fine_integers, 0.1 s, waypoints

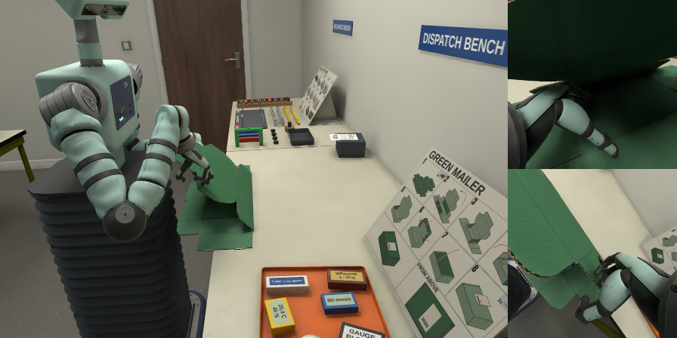R 289 -161 145, -34 -5 -94, 93 16 -34, 28, tips 13 11 90, 13 67 92, 5 36 63. L 332 89 19, 1 -65 -76, -100 -1 -1, 81, tips 13 11 103, 18 -89 104, 4 -90 105. Base. Camera 459 -1060 585, 1 91 -41, 100 -3 -5
28880,-16125,14499,-18577,-22091,3856,2817,1315,1110,9042,1290,6736,9168,543,3638,6276,33198,8876,1933,18255,-18050,6802,8060,1285,1080,10281,1771,-8944,10382,370,-9039,10518,0,0,0

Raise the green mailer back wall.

29184,-16166,14607,-18598,-22122,4011,2727,1321,1067,9101,1290,6836,9166,601,3667,6253,33117,8743,753,18211,-17769,6143,7303,1273,1099,10379,1783,-8905,10425,-603,-7901,10728,11,-109,2
